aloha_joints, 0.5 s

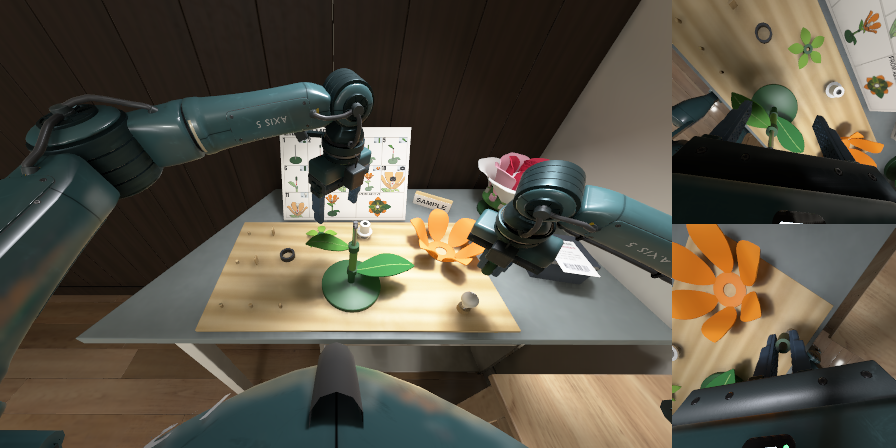R joints 59 66 -55 128 -111 105 100, 389 -308 152, 18 -19 -97, -72 -69 0, 17. L joints 99 10 -87 81 -89 97 114, 487 -1 226, 10 7 -99, 68 -73 2, 86. Torso joints 428. Base. Head 0 42. Camera 113 0 513, 74 0 -67, 0 -100 0
[1.726, 0.173, -1.526, 1.421, -1.549, 1.696, 1.998, 0.78, 1.038, 1.150, -0.966, 2.229, -1.935, 1.840, 1.742, 0.15, 0.428, 0.000, 0.000, 0.000, 0.001, 0.732]

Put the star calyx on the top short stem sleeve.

[1.638, 0.370, -1.601, 1.575, -1.786, 1.375, 1.016, 0.78, 1.256, 1.078, -0.881, 2.202, -1.657, 1.825, 0.846, 0.09, 0.428, 0.000, 0.000, 0.000, 0.002, 0.732]
